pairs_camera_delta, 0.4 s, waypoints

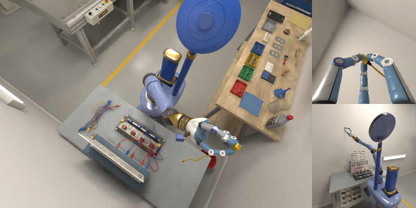R 214 117 417, 60 26 -76, 40 72 56, 13, tips 0 -14 146, 13 7 147, -13 8 147. Base. Camera 1315, 7 -38 -92

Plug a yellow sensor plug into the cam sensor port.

position x=+69 y=+68 z=+52 rotation rx=+2.5 ry=-3.1 rz=-5.4 grip=-13 index index_x=-7 index_y=-1 index_z=-3 middle middle_x=+6 middle_y=-1 middle_z=-2 | base forward=+0 left=+0 turn_left=+0.0
